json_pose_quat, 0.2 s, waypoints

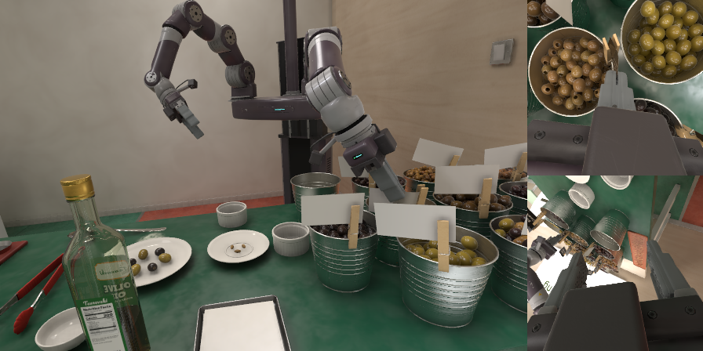R 456 -45 270, -3 73 -68, -61 -55 -57, 72. L 515 568 175, -24 48 -85, 97 13 -19, 0. Camera 1052 690 376, -75 -60 -29, -61 79 -7
{"right": {"position": [0.456, -0.045, 0.270], "rotation": [0.374, -0.870, 0.290, 0.139], "gripper": 0.072}, "left": {"position": [0.515, 0.568, 0.175], "rotation": [0.258, -0.650, -0.708, -0.100], "gripper": 0.000}}

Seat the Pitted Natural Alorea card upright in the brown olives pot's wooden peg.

{"left": {"position": [0.514, 0.569, 0.177], "rotation": [0.251, -0.654, -0.707, -0.100]}}
